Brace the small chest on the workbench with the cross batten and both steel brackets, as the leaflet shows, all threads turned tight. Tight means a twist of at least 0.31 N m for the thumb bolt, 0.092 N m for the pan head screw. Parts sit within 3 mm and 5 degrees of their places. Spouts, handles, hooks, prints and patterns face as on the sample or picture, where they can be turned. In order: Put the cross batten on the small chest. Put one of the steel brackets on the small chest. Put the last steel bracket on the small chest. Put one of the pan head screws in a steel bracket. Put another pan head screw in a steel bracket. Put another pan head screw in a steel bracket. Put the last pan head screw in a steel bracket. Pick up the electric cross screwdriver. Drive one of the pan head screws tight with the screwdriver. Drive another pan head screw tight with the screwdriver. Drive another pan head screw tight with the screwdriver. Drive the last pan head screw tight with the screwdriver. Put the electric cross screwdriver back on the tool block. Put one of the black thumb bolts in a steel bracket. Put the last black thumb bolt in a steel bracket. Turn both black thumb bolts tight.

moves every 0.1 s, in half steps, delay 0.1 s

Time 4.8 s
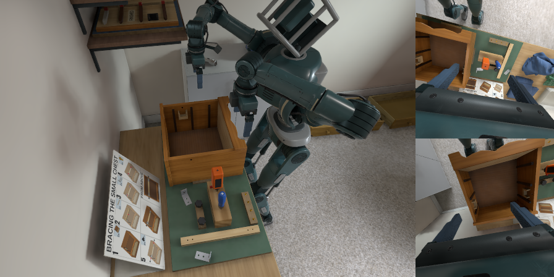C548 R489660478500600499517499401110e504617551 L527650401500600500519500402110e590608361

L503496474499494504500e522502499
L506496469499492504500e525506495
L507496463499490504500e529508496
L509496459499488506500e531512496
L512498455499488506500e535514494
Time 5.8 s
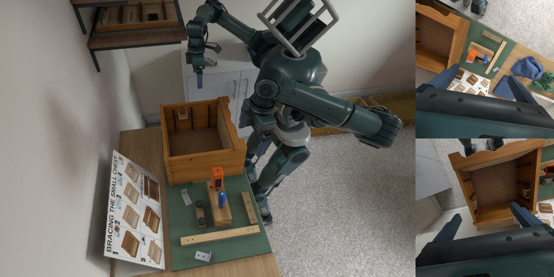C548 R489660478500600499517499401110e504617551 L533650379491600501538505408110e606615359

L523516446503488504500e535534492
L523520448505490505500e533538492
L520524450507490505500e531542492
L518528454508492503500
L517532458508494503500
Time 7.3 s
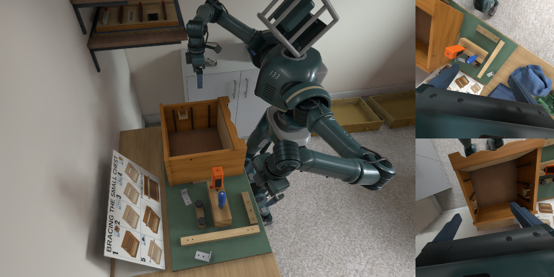C548 R489660478500600499517499401110e504617551 L538676354485597519543523413110e616649350

L480530499498512498500e473524489
Re498502500 L478528499497512496500e469520490
L478524501497512496500e469512490
Re498502500 L478518501494512497500e471508492
L480516499492512497500e474504495
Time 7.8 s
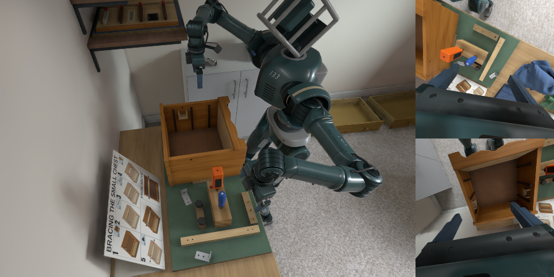C548 R489660478500600499517499401110e504618551 L532684354490598518534520408110e609655348

L482512498492512497500e476500495
L484512498493510495500e476498495
L484508496491508495500e478496497
L486504496490508497500e480494497
L489502495490508497500
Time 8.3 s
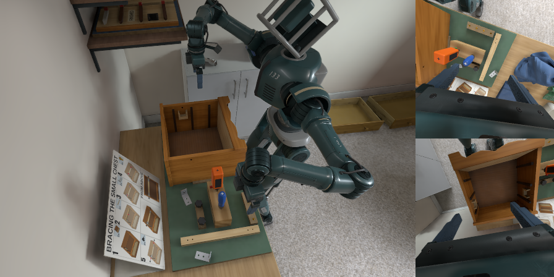C548 R489660478500600499517499401110e504618551 L528687353495599511525512404110e602655347

L491502493490508497500
L491500493492506497500
L493498493492504497500
L495498493492504497500e490490499
L497498494494504497500
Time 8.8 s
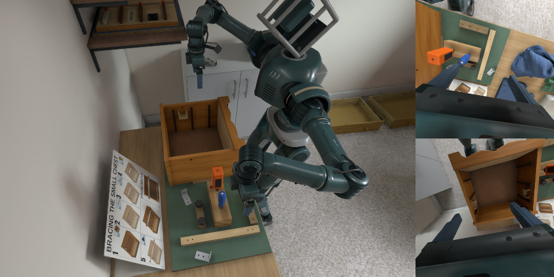C548 R489660478500600499517499401110e504618551 L526687352498600504520504402110e598654346

L499500496494502497500
L499500496496502498500
L498498498498502500500
L498498498e498502502
Le498502502
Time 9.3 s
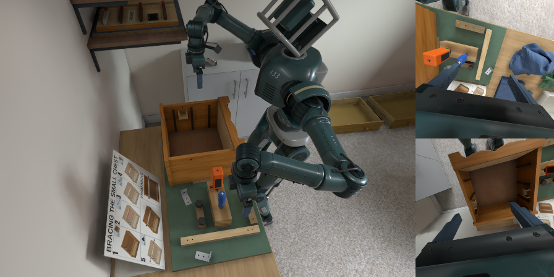C548 R489660478500600499516499401110e504618551 L525686350500600500518500402110e597653346

Le498500502
Le500498502
Le500498502
hold
hold
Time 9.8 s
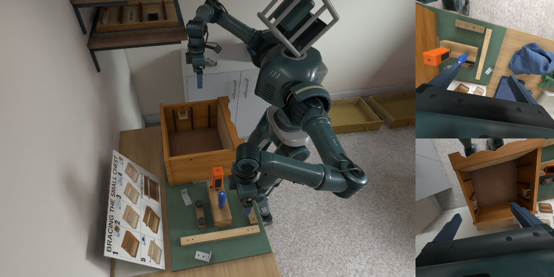C548 R489660478500600499517499401110e504618551 L525686350500600500518500402110e597653346

R500500512 L498490500500500500460
R503498525 L492480499500500500460
R514494546 L470482498500500500460
R530490564 L450498496500500500460
R546486578 L438532494500502500460
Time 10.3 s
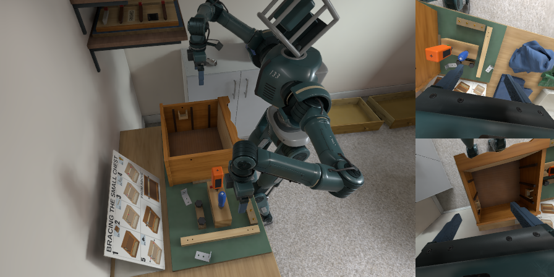C548 R491659485500600499517499401110e505618556 L521684350500600500518500402088e594652346

R558482584 L438564492498502500463
R559482588e546504584 L449588491
R552486595e551512587 L459602493
R544490600e553524587 L467608494
R538494602e556532584 L470610494
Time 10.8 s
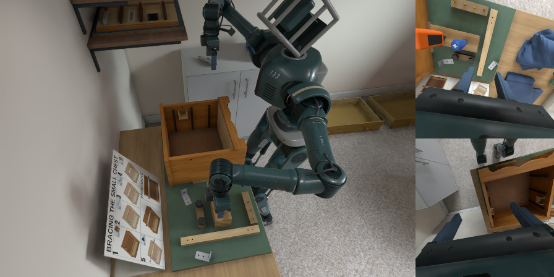C548 R505656509499600499516499401110e515620578 L507704348500600500517500401046e583652346

R533498603e560540580 L476610495
R530502601e561546572 L480608495
R524510584500500498500e553546557 L486594496
R516516563e543540542 L492576499
R511520540e529530526 L498554498
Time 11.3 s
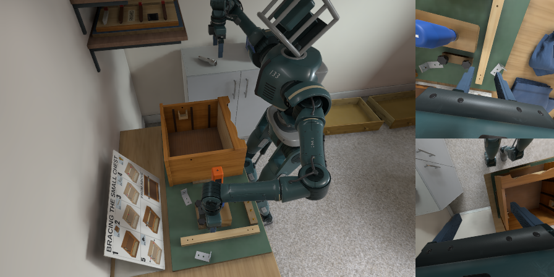C548 R512657533500600498516499401110e531631599 L502730347500600500517500401046e575657347

R505520521502500498500e516516514 L500536500
R501516508e507508507 L500520500
R499508504 L498510500502500500500
hold
R500500500
